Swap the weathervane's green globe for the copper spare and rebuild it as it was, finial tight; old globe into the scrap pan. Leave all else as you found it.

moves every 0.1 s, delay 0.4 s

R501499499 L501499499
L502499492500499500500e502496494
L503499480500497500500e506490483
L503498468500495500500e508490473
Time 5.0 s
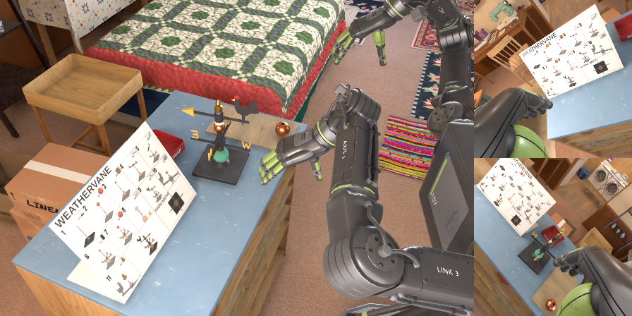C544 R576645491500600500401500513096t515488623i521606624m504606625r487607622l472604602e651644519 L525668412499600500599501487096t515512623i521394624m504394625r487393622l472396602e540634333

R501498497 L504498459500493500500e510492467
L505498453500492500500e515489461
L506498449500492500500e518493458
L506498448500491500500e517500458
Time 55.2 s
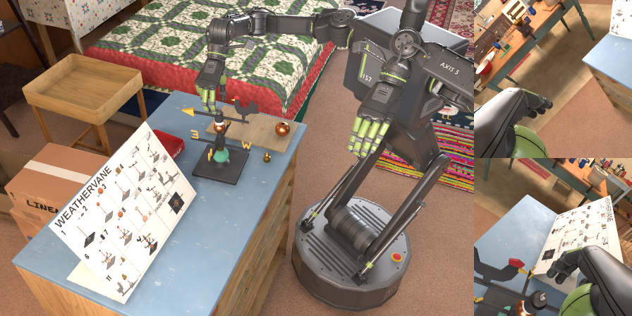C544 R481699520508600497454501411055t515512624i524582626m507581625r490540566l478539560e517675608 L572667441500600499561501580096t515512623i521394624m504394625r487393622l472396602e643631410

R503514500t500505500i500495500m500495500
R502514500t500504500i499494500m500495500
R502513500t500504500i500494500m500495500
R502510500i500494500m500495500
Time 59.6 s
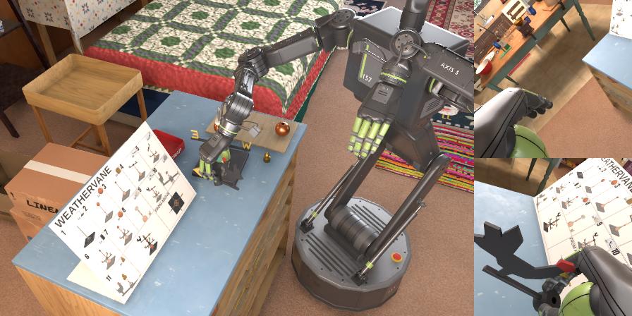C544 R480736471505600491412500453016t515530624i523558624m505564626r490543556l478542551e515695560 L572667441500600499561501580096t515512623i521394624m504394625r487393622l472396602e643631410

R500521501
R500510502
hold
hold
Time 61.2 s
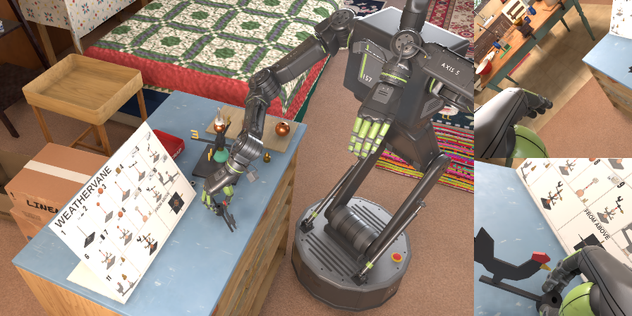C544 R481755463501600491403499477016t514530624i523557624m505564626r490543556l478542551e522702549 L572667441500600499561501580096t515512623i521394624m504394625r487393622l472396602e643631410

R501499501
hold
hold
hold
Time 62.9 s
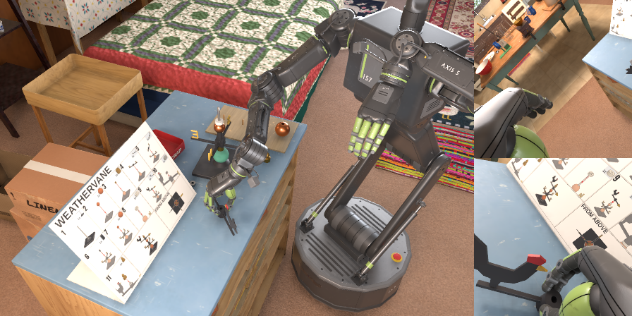C544 R482756462500600491401499486016t514530624i524558625m507564626r490543556l478542551e523703545 L572667441500600500561501580096t515512623i521394624m504394625r487393622l472396602e643631410

hold
R500498501
hold
hold
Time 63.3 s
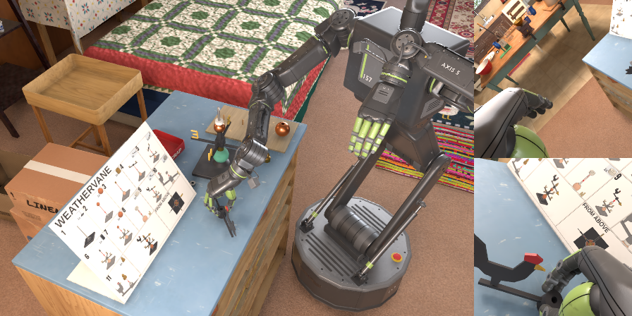C544 R483757462500600491401499486016t514530624i523558625m506564625r490543556l478542551e524703545 L572667441500600499561501580096t515512623i521394624m504394625r487393622l472396602e643631410

hold
Rt501515495i500499499m500489495
Rt500505499i500499500m500496499
Rt500499500i500501500m500501500
R501498501t500497500i500503500m500503500
Rt500495500i500505500m500505500
Rt500488500i500516501m500512500r500498504l501498503
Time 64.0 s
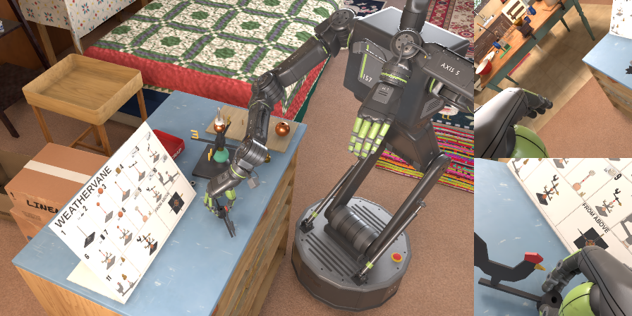C544 R482757462500600491401499486016t514530624i523558625m506564625r490543556l478542551e524703545 L572667441500600500561501580096t515512623i521394624m504394625r487393622l472396602e643631410

Rt500491500m500509500r500499503l500499503
Ri500511500m500505500r500498507l500499504
Rt501499500r500499504l500499502
Rl501498504
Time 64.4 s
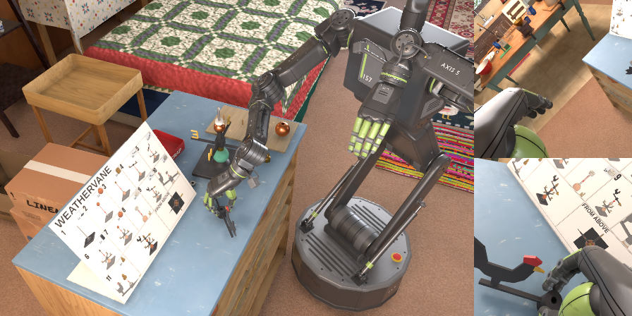C544 R483756462500600491401499486025t514525624i524562625m506568626r490543556l478542551e524703545 L572667441500600499561501580096t515512623i521394624m504394625r487393622l472396602e643631410

R500497502r500500502l501499504
R500489502r500500502l501499504
R500480502r500500502l500500502
R500476502r500500502
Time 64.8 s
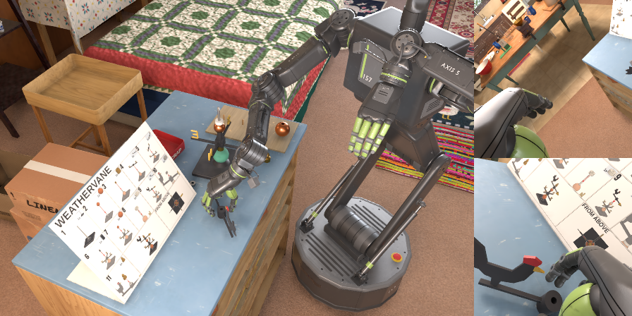C544 R483756462500600491401499486042t515518624i524575625m506575626r490541562l478540555e524703545 L572667441500600500561501580096t515512623i521394624m504394625r487393622l472396602e643631410

R500478503
R500486502r500499501
Rr500499501
R501498501
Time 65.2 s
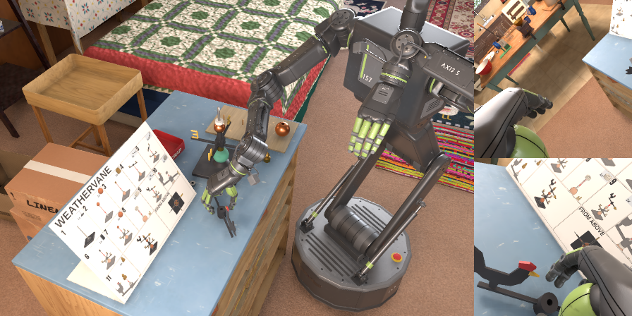C544 R483751462500600491401499486042t515518624i524575625m506575626r490541564l479539559e522701546 L572667441500600500561501580096t515512623i521394624m504394625r487393622l472396602e643631410

hold
hold
Rt500497501i499505501m500496498
Rt500488502i497514502m499482487
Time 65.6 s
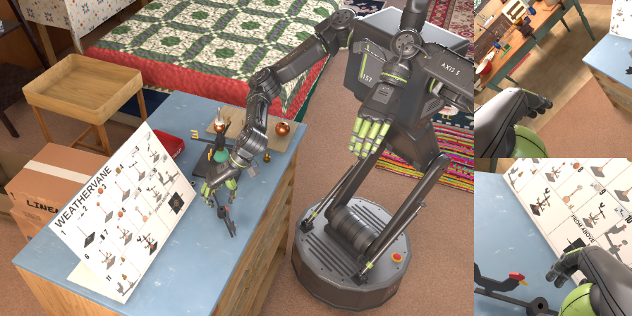C544 R483747462501600491401499486042t515518624i524575625m506575626r490540566l478539559e521700546 L572667441500600500561501580096t515512623i521394624m504394625r487393622l472396602e643631410

Rt500478500i495524500m499470468
Rt500475498i494524497m500474458
Rt500481497i494517497m501486464
Rt500489498m501497484
Rm501498493
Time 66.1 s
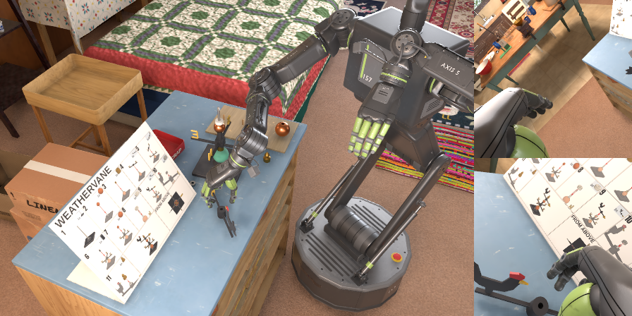C544 R483747462501600491401499486051t515507626i521589627m505557612r490540566l478539559e521700546 L572667441500600500561501580096t515512623i521394624m504394625r487393622l472396602e643631410

Rm500500496
hold
hold
hold
